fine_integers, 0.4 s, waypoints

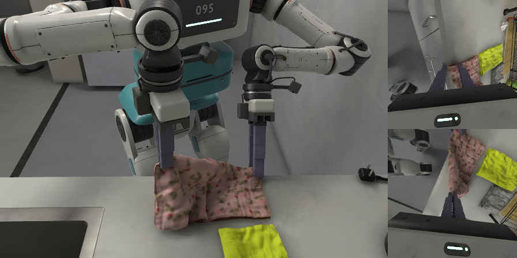R 401 -225 135, 0 0 -100, 99 -14 1, 3. L 418 -2 13, 50 -26 -83, 73 -38 56, 36. Camera 791 -388 551, -67 39 -63, 48 88 2
40141,-22487,13458,23651,20583,15,332,41845,-249,1250,22239,13475,4151,3601

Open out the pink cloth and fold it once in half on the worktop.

40140,-22485,13463,23669,20561,16,0,41790,-250,1256,22227,13474,4153,1
